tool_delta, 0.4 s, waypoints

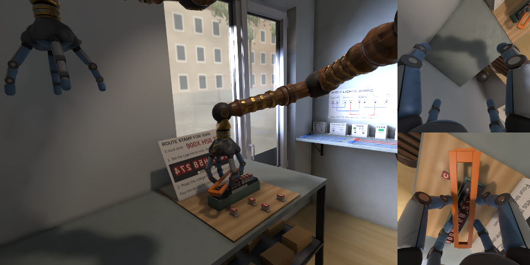R 90 360 839, 0 100 0, -29 0 96, 77, tips 0 -49 179, 48 1 179, 2 47 178, -50 -1 178. L -393 -51 607, 0 100 0, 78 0 62, 195, tips 0 110 179, 110 0 179, 0 -110 179, -110 0 179. Base. Camera 483, -1 18 98, 100 8 0

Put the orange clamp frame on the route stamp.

R449527515500500544485t500511497i484493495m495487497r513506496 L500500500 B500500500
